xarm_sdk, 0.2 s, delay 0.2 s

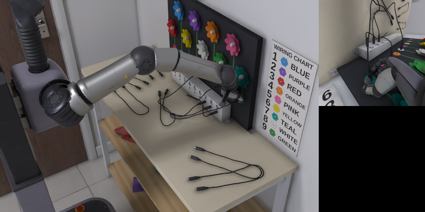R 684 -257 122, 61 -30 -73, 0 93 -37, 13, tips 15 21 91, 14 58 92, 6 37 62, -8 34 55. Base. Camera -104 -1130 1013, 36 70 -62, 87 -50 -6
arm.set_servo_cartesian([684.2, -256.8, 121.9, -153.0, 34.7, -164.1])
arm.set_gripper_position(138)
arm.move_thumb(14.5, 21.4, 90.6)
arm.move_index(14.3, 57.5, 91.6)
arm.move_middle(5.7, 36.6, 62.1)
arm.move_ring(-8.2, 34.1, 54.8)
base.move(0.0, 0.0, 0.0)

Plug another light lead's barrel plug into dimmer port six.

arm.set_servo_cartesian([666.2, -249.9, 140.5, -153.0, 34.7, -164.0])
arm.set_gripper_position(134)
arm.move_thumb(14.9, 21.1, 90.5)
arm.move_index(14.0, 58.4, 92.4)
arm.move_middle(5.7, 36.8, 62.4)
arm.move_ring(-8.2, 33.9, 54.7)
